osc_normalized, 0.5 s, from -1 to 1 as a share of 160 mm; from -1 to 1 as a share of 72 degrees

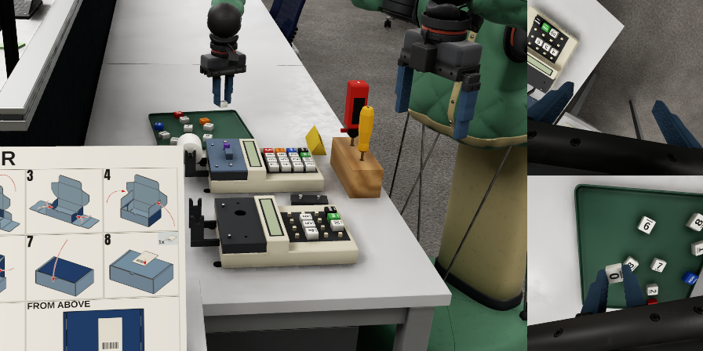R 583 -368 94, 0 0 -100, 100 -1 0, 21. L 716 465 353, 0 0 -100, 0 100 0, 110. Base. Camera 1478 1145 711, -51 -74 -43, -84 55 5

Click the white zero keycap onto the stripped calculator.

[0.034, 0.754, 0.000, -0.003, 0.001, 0.398, 1.00, -0.001, 0.002, -0.001, 0.000, 0.000, 0.000, -1.00, 0.000, 0.000, 0.000]
